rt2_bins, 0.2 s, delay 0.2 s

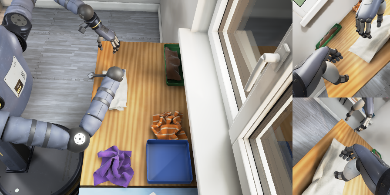R 470 176 805, 0 2 -100, -6 100 2, 51, tips 14 14 125, 21 80 126, 4 80 125, -13 80 122, -28 83 110. L 428 371 852, 0 -3 -100, -97 25 0, 56, tips 15 -12 124, 21 -82 125, 4 -82 125, -13 -83 122, -27 -85 109. Base. Camera 577 -668 1846, 4 59 -80, 100 0 5

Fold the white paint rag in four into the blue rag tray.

0 128 128 122 128 128 128 119 128 128 128 128 128 128 128 128 128 128 128 128 128 128 128 128 128 128 128 128 128 106 128 128 128 128 128 128 128 128 128 128 128 128 128 128 128 128 128 128
